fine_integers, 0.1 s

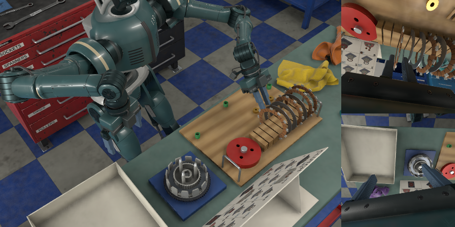R 360 -389 1187, 0 0 -100, 0 100 0, 110. L 583 106 1011, 57 -15 -81, 26 97 0, 20. Base. Camera 902 -828 2032, -43 51 -74, 81 59 -6
35991,-38899,118714,2,31407,16,11000,58334,10578,101089,3278,24886,-1042,1960,0,0,0

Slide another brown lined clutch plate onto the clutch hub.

36026,-38907,118695,2,31411,20,11000,59438,10255,99461,3282,24884,-1056,1960,-3,5,-2
